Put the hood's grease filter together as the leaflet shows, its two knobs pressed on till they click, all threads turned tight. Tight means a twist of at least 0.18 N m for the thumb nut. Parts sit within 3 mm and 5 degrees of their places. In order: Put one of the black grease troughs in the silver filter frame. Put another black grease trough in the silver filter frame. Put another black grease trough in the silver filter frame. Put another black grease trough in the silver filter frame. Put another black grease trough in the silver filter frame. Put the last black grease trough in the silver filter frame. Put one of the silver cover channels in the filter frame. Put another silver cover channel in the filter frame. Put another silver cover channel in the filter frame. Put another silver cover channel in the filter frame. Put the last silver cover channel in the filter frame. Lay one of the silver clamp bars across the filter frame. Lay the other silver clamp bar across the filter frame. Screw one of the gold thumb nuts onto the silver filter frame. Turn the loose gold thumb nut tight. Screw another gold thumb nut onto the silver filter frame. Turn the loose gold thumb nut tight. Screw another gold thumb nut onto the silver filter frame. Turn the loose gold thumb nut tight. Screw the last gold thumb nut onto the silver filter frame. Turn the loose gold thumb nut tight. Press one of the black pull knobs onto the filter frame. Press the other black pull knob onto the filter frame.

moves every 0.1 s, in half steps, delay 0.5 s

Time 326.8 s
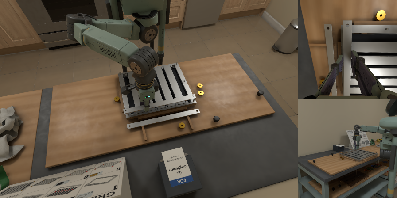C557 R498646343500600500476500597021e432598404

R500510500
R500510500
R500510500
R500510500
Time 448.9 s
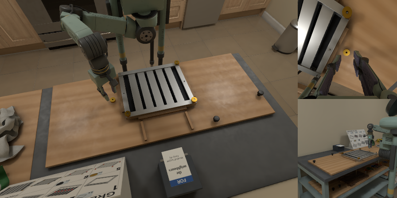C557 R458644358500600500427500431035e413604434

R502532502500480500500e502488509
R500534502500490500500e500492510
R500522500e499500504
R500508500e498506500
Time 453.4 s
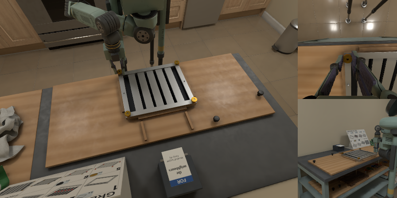C557 R464648395501600500597499524023e408609462

R500502502500544500500
R500502502500588500500e519446535
R500502500500604500500
R500502500500608500500e516464522
R498502500500608500500e503494505
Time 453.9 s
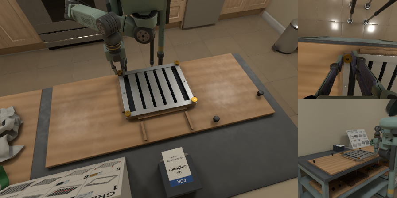C557 R464649395500600500595500530023e408611461

R498502500500608500500e498504500
R498502500500608500500e500500502
R498502500500608500500e502498502
R498502500500606500500e500502500
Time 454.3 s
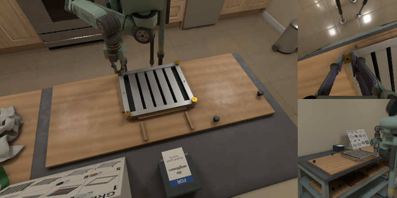C557 R464649395500600500596500471023e411601467

R498502500500606500500e498504500
R498502500500610500500e495512495
R498502500500610500500e499506496
R496502499502606500500e500500500
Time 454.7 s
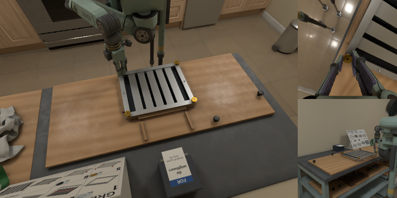C557 R464649395500600500547500411023e411601467

R496502499502608500500e498502500
R496502499500608500500e498504500
R496502501500608502500e502498502
R496502501502608502500e502496502
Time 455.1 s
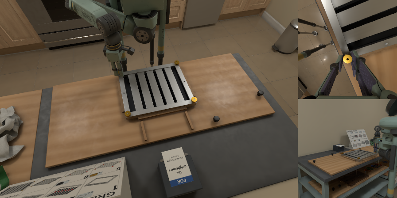C557 R465649395500600500479500402023e411602466

R496502501502606500500e500500500
R496502501502606500500e498504498
R496502501502606502500e500498500
R496502501502608502500e503492503
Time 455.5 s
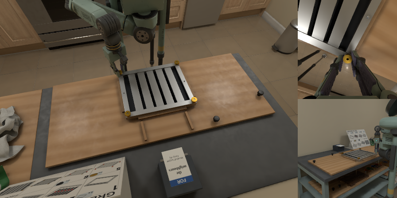C557 R465649395501600500411501454023e411602466

R498500502502608500500e500498502
R498500502502608500500e498504498
R498500502502606500500e502498500
R497500503502606502500e503492503
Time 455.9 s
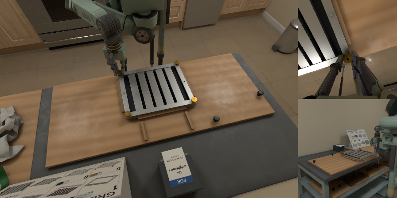C557 R465649394501600500405501530023e411602466

R498500502502604502500e498498500
R498500502502608500500e502496500
R498500502502602500500e503492505
R498500502502566500500
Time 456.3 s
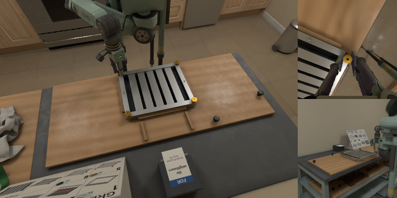C557 R464649394501600500455500589023e411602467

hold
hold
hold
R500500502500456500510
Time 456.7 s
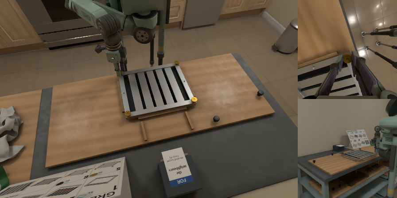C557 R464649394500600500530500595023e412601467

R500500502500410500508
R500500502502392500500e481544473
R500500500502390500500e493516486
R500500500500390500500e498508491
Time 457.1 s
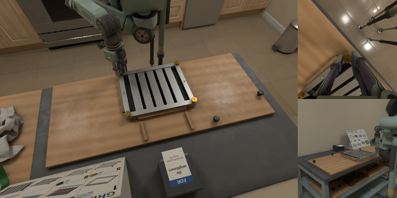C557 R464649394500600500547500588023e412600468

R500500500500392500500e497506497
R500502500500390500500e500498500
R500500500500392500500e502496502
R500500500500390500500e500500500
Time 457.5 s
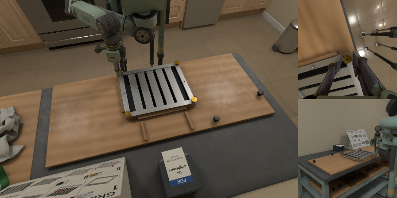C557 R464649395500600500498500600031e409608464

R500500500500392500500e498504498
R500500500500390500500e500498502
R500500500500394500500e501494506
R500500500500392500500e503492507
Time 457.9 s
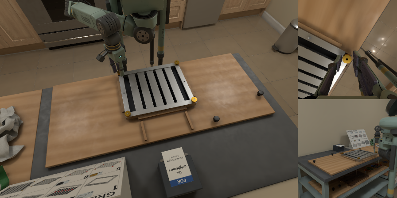C557 R464649395500600500419500559031e409608463

R500500500500390500500e500500502
R500500500500392498500e498504500
R500500500500392498500e500500502
R500500500500394500500e500498502
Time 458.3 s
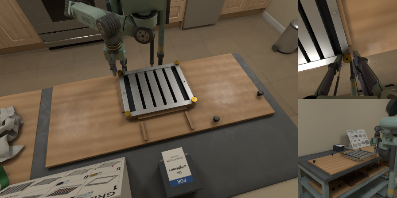C557 R464649395500600500401500483031e409608463

R500500500498390500500e498506500
R500500500500390500500e496506499
R500500500500390500500e500498500
R500500500500392500500e502496502
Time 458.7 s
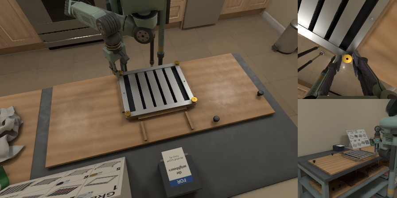C557 R464649395500600501444501417031e409608463

R500500500500392500500e500500500
R500500500500392500500e498504498
R500500500500390500500e498502500
R500500500500392500500e500500502
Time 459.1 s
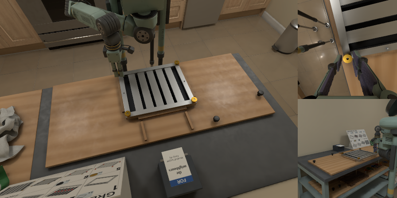C557 R464649395500600500523500403031e409608463

R500500500500390500500e495512493
R500500500500392500500e489536477
R500500500500406500489
R500500500500480500500e506482511
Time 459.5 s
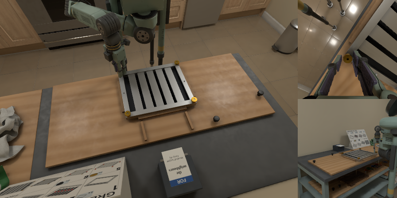C557 R464649395500600500586500448031e408609463

R500500500500562500500e525424546
R500500502500602500500
R498500500500612500500e520456523
R498500500500612500500e507488506
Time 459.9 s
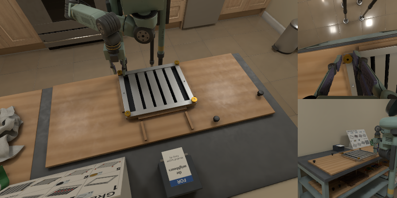C557 R464649395500600500597500526031e407615459

R498500500500612500500e500502498
R498500500500612500500e503494503
R498500500502612502500e503490503
R496500499502614502500e500498498
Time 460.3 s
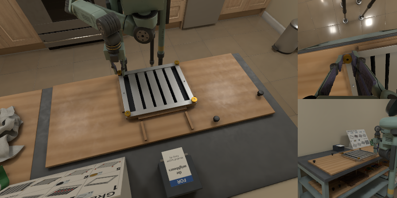C557 R464649395500600500599500484024e411603466

R496500499500612500500e500502500
R496500499500614500500e503494505
R496498501502610502500e500498500
R496498501502612502500e498502498
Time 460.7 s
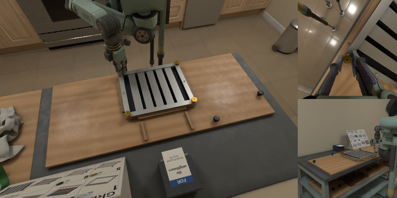C557 R465649395501600500557500418023e411602467

R496498501502612502500e499502496
R496498501502612502500e500498498
R496498501502612502500e502494502
R496498501502610502500e503490505
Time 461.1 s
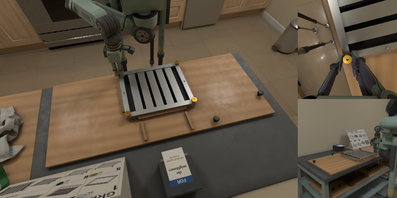C557 R465649395501600500490500401023e411602467

R497498503502612502500e502496502
R497498503502610500500e502498500
R497498503502612500500e497506497
R497498503502610500500e498502500
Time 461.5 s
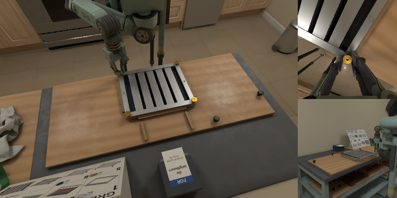C557 R465649394501600500415501447023e411602466

R498498502502612502500e502494500
R498498502502614502500e502494500
R500498502502614500500e500500500
R500498502500610500500e502496502
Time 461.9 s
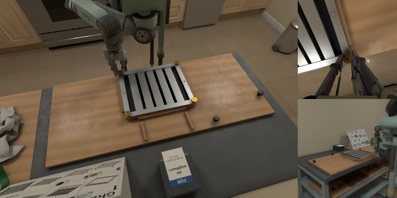C557 R464649394501600500403501524023e411602466

R500498502500610500500e503492505
R500498502502610500500e500498500
R500498502502602500500e500500498
R500498502500564500500
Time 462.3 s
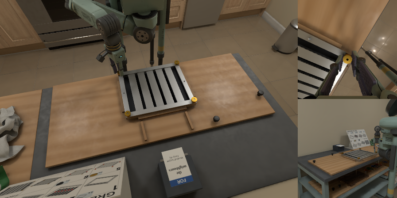C557 R464649394500600500452500588023e411602466

R500498500500526500500
hold
hold
hold
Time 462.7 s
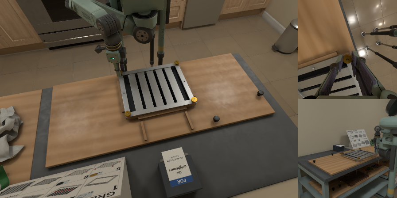C557 R464649395500600500521500598023e411602467

hold
hold
R500496500
hold
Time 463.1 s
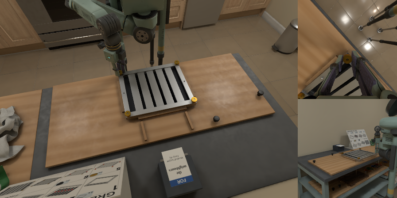C557 R464649395500600500548500588023e412601467

hold
R500496500500454500510
R500496500500410500507
R500496500500394498500e484538478
R500500500500390500500e495512493
R500502500500390500500e500500500
R500500500500392500500e498504498
R500500500500394500500e498504498
R500500500500390500500e500498500
